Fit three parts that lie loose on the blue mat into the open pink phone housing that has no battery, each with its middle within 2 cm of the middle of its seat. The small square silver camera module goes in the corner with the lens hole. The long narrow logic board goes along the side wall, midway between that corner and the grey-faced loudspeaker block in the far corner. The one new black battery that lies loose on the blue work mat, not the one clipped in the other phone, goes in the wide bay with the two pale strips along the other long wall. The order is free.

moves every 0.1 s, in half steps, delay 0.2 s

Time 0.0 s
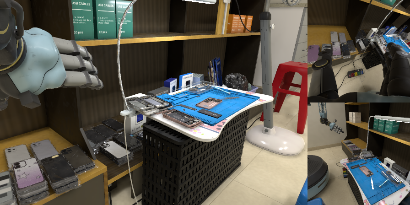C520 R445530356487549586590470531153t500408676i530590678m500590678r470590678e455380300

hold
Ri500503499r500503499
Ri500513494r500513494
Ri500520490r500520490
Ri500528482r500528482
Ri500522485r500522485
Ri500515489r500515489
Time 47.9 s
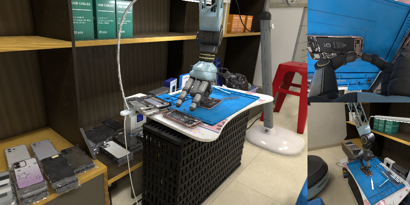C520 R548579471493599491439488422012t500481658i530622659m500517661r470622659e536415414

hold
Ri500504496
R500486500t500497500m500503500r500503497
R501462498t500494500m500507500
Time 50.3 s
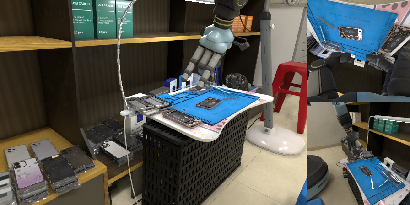C520 R550542458494592538438527426040t500467658i530622659m500530661r470623659e600373414

hold
hold
hold
hold
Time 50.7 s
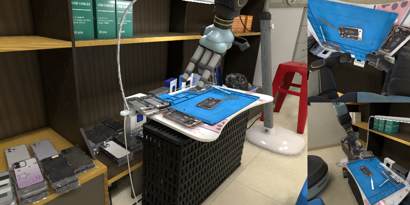C520 R550542458494592538438526426040t500467658i530622659m500530661r470623659e600373414

hold
hold
hold
hold
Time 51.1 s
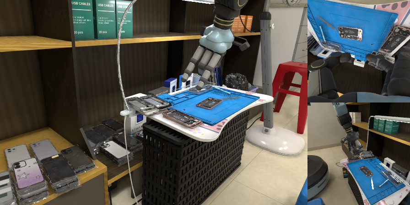C520 R550542458494592538438526426040t500467658i530622659m500530661r470623659e600373414

done
